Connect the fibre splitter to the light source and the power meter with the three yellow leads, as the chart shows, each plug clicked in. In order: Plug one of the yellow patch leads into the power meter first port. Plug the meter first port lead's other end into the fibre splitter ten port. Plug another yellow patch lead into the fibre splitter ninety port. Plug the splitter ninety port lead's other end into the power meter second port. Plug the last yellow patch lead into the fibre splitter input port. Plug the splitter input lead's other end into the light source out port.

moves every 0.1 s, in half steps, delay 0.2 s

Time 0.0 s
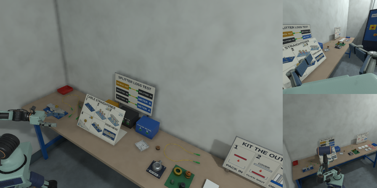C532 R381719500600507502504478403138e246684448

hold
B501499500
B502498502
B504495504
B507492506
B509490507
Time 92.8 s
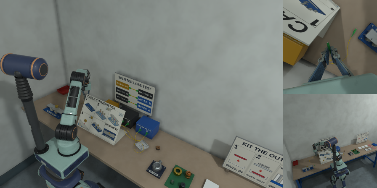C532 R399754617500600500408500460008e410654535

R612494448500462500500
R613498442498474498500
R609500440498484498500
R601502442
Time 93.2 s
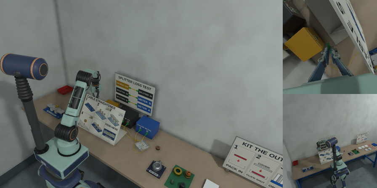C532 R424753607499600501424500434008e422648526

R593504445500504500500
R575504455500510500500
R558502464500510498500
R538502476498508498500
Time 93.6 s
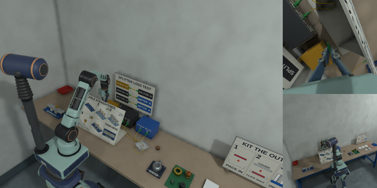C532 R444753595499600501424500435008e429644518

R524502487498506500500
R511502494
hold
hold
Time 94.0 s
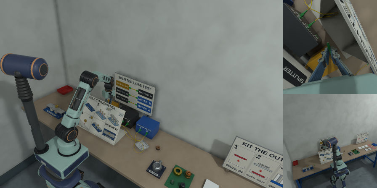C532 R450754592499600500422499438008e431644516

hold
R502500500500492500500
R506500499500482500500
R511500496500466500500
R513502493498450502500
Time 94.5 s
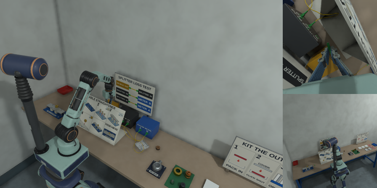C532 R450754591500600500424499435008e431644516

R517504491498438502500
R519504490498434502500
R519504490498434502500
R519506490499434504500
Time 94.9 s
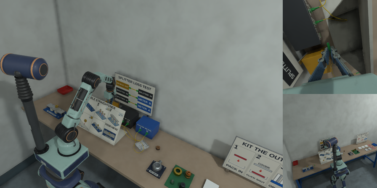C532 R453754590499600498455498411008e436645515

R519510490501434504500
R516510489501432504500
R516512489501432504500
R516514489499434504500
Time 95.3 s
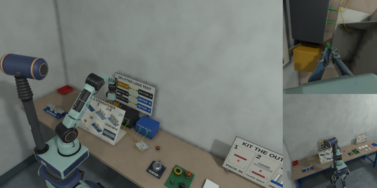C532 R457756588497600497504497400008e442648513

R516520489499432504500
R518524488501432506500
R518536486501434506500
R516546487503438504500
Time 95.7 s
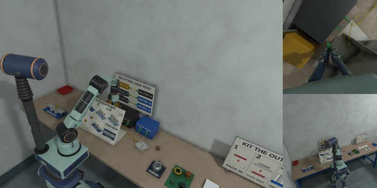C532 R461759585496600494553497415008e449651512

R512556489506452501500
R509558492508470498500
R504550497509486496500
R502538498507494495500
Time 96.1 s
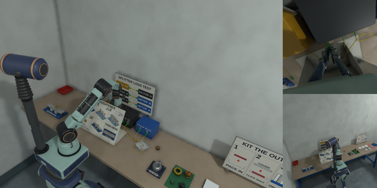C532 R464770583496600495582500443008e455656512

R500526498505498495500
R500516500504500497500
hold
hold
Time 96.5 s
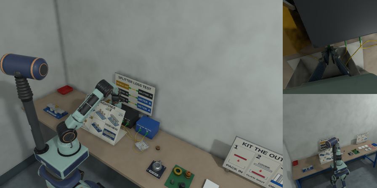C532 R464778582499600500585500447008e455657512

hold
R502500502
R507502505502498498500
R508502509
R507502513
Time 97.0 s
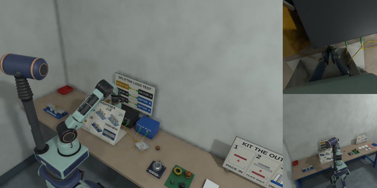C532 R464778583500600500585500447008e456657512

R506500509
R505500505502500500500
hold
hold
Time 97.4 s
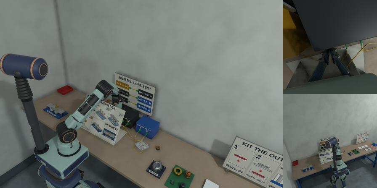C532 R465779584500600500585500448008e456658513

R509500513
R514500522
R517500527
R520500529
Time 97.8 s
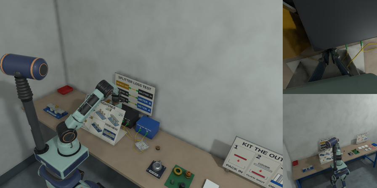C532 R466779585500600500585500448008e456659514

R516500521
R514500520
R509500513
R505500505
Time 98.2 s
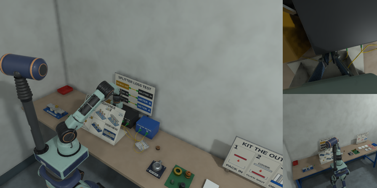C532 R467779586499600498585500448009e457661515

R502498500
R500498498
R500498498
hold
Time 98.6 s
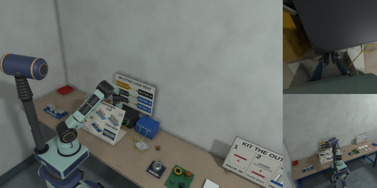C532 R467779586500600501585500448008e456659514

hold
R500498498500500500517
hold
hold
hold
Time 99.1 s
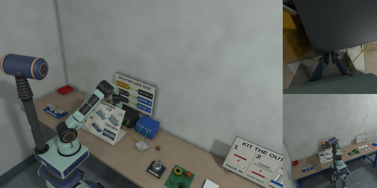C532 R467779586500600501585500448013e456659514

hold
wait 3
R500486500
R498466498500502500500
R496436499500506500500
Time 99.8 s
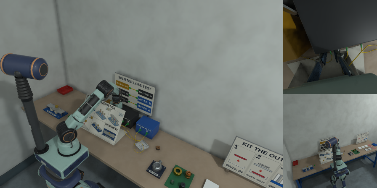C532 R466778586500600501585500448026e456658513

R491412504500514500500
R474402515498530500500
R457408529496546501500
R442432538498558500500
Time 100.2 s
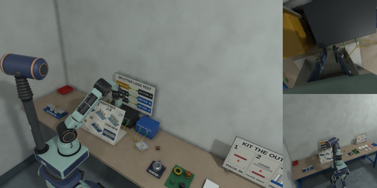C532 R465763586501600501580500441026e450650509

R433452541498564502504
R429466542498564502500
R427476545498562500500
R425480545500564500500
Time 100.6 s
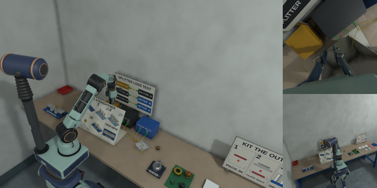C532 R452749594500600500548500412029e440647514

R423484545500564500500
R421488546500564500500
R421494544500562500500
R421496544500562500500
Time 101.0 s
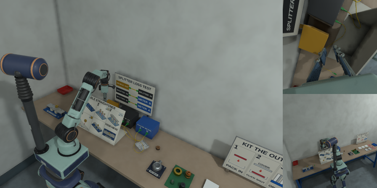C532 R435745604500600500502500400030e430648522

R421498544500562500500
R420502542500564500500
R418504538500564502500
R421506532500562500500
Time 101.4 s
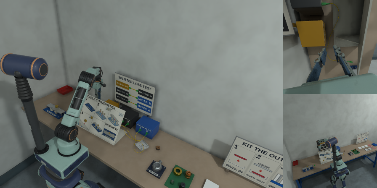C532 R418744614501600499456500410030e420652530

R419510526500564500500
R418512520500564500500
R421514511500564500500
R421518503502564500500
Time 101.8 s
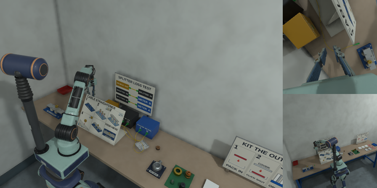C532 R400746620500600499419499441030e409656536

R422522495502564500500
R424526484500564502500
R426528474500564500500
R426532467500562500500
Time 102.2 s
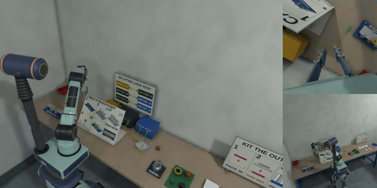C532 R383750620500600500401500486030e399656537

R425538459500562500500
R428550453500562500500
R431558448500560500500
R440566451500550502500
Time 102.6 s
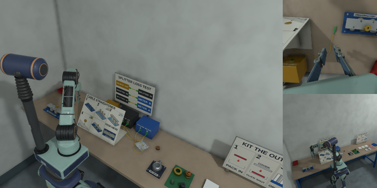C532 R367758612500600500406500533030e389654534

R451572457500540502500
R467568468500526500500
R480558479500514500500
R490540490500506500500
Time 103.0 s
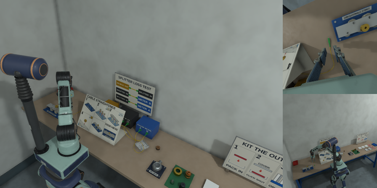C532 R355773602500600500423500563030e381656533

R497524494
R498510498
hold
R500500500
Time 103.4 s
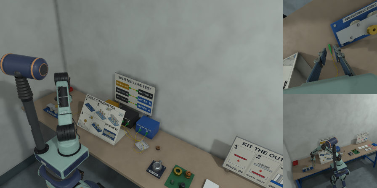C532 R353780599500600500425500566030e379658534

R500500500
R500500500500502500496
R503508504
R507516507
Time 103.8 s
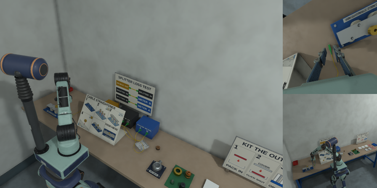C532 R353781599500600500426500567028e379658534

R510522508
R509524506
R507524505
R507522507
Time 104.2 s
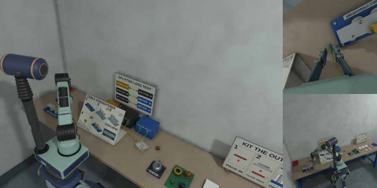C532 R354785601500600500426500567026e379661537

R507520507
R507518505
R505512503
R502508500
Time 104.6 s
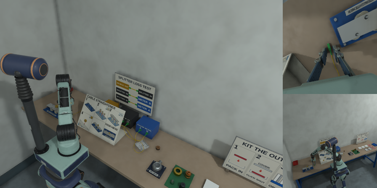C532 R356789602500600500426500567026e379663539

hold
hold
R500504500500500500490
R500504500500500500490
R500504500500498502476
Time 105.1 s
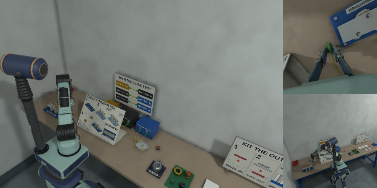C532 R356790602500600500426500567026e379663539

R498504500
R498502500500500500500
hold
hold
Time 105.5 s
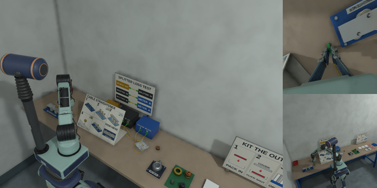C532 R356790602500600500425500566009e380664539

R500502500
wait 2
R500488500
R502470502500498500500
R508438511500494500500
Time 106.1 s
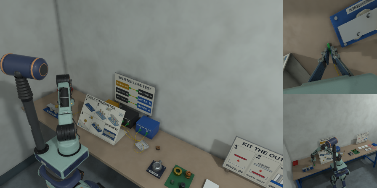C532 R356790602500600500425500567008e380663539

R518416521500486500500
R535408534498472500500
R549414545498460500500
R563428551500450500500
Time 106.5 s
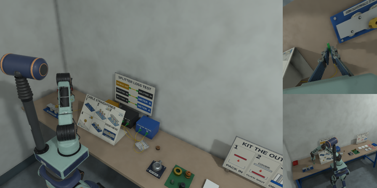C532 R359776605500600500420500560008e384657536

R571444552500444500500
R576456544500440500500
R578466536500440500500
R582472525502440500500
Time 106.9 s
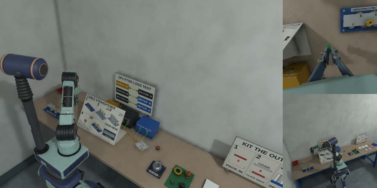C532 R373761616500600500403500526008e395658538

R584478514500440500500
R592482501500440500500
R597488487500442500500
R595492474502450500500
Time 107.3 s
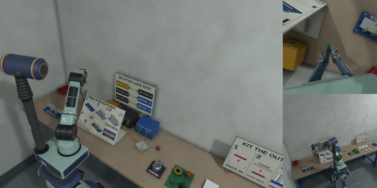C532 R391755621500600499402499480008e406658538

R587496467502458498500
R571500468500468498500
R558502473498476498500
R537502481498486500500
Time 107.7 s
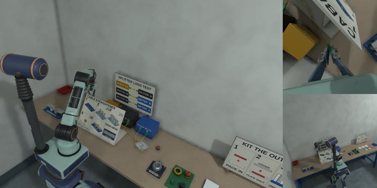C532 R411753615500600500415500447008e417653532

R522502488500492500500
R509500494
hold
R500500500
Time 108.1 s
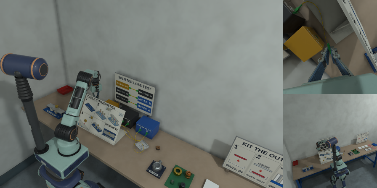C532 R418754612500600500421500439008e420651530

hold
R500500500500498500500
R502500500500490500500
R506502497498482500500
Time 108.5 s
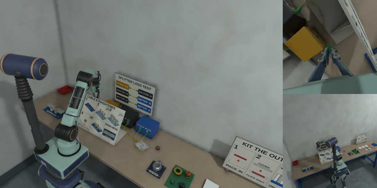C532 R418754611500600500421500438008e420651530

R511502494498466502500
R513502493498450502500
R517504491498442502500
R517506491498436502500
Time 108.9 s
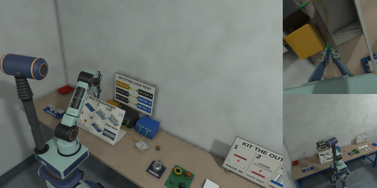C532 R420754610499600499439499421008e423652530

R518508488499434504500
R518508488499434504500
R519508490499434504500
R517508491499432504500
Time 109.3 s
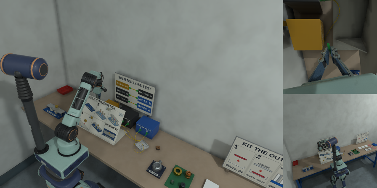C532 R424756608498600497484496401008e429653529

R516512489499434504500
R516514489501434504500
R518518488501432506500
R518524488501432506500
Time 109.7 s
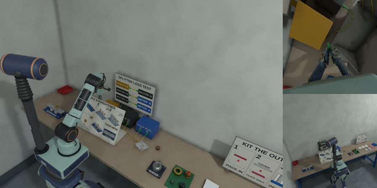C532 R427758606497600495534496406008e435656528

R518534486501434504500
R516544487503438504500
R513554491504450501500
R511560494506468499500
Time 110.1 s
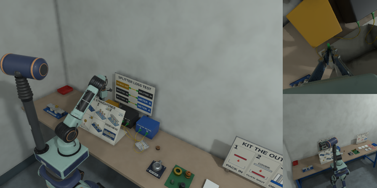C532 R431765603496600494575498434008e441660528

R506554497507482497500
R502540500509492496500
R502526500507498497500
R502516502504500497500
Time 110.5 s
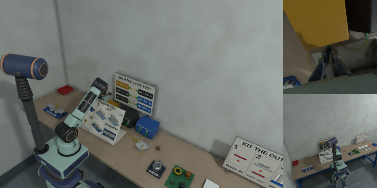C532 R433776603499600498585500448009e444662529

R500508502502500498500
hold
hold
hold
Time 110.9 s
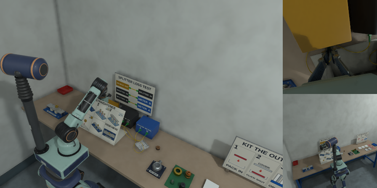C532 R433779603500600500585500448009e443662529

R503500504
R505500507502500500500
R506500511
R509500513
hold
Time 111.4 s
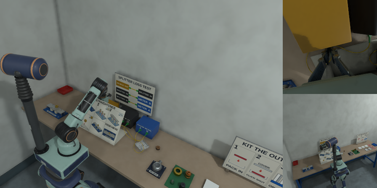C532 R434779604500600501585500448008e444663529

hold
hold
R511502514
R516502521
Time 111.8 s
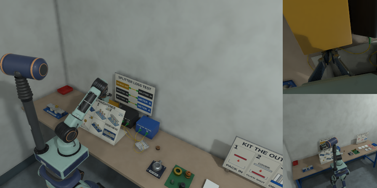C532 R434779605500600500585500448008e444663530

R519502527
R520502531
R517502523
R514502520
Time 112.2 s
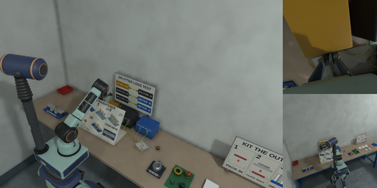C532 R435779607499600498585500448009e444666532

R511502512
R505502503
R502500500
R500500498
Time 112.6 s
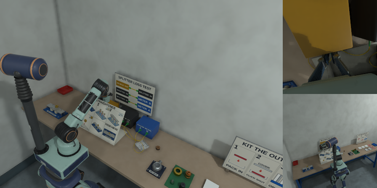C532 R435779607500600500585500448008e444665531

R500500498
hold
hold
R500500498500500500517
hold
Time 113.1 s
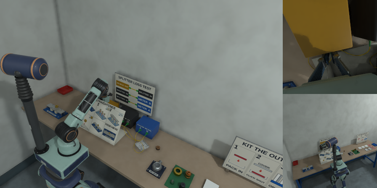C532 R435779606501600501585500448008e444664531

R500500498
hold
hold
hold
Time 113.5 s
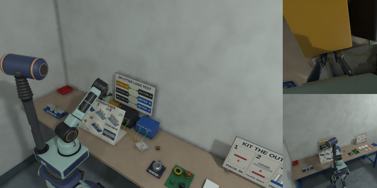C532 R435779606501600501585500448026e444664530

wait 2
R500486500
R500466498
R497436496
R497412496
R497394496502502500500
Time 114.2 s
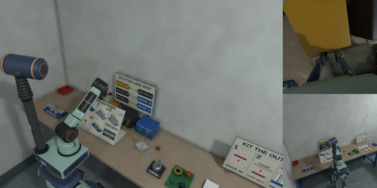C532 R435774606500600501585500448026e443661528

R497388496504502497500
R497382496507500495500
R495390497509500494500
R497434496e473468475
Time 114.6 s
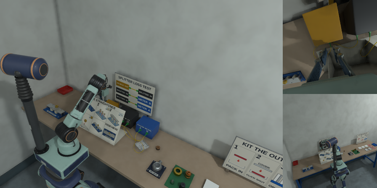C532 R434750605502600504585500447026e439649518

Re466482494
Re462486505
Re460488506
Re462488503
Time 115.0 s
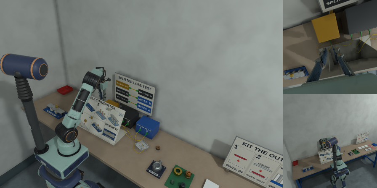C532 R434739604504600507585500447026e431644515

Re462490503
Re462492505
Re462492505
R500498500502500498534e464492503
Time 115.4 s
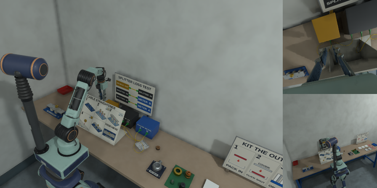C532 R434739604504600507585500447026e423642517

R497464496509500494500e463478475
R492416489518500488500
R488388478529500480500
R485388472536500475500
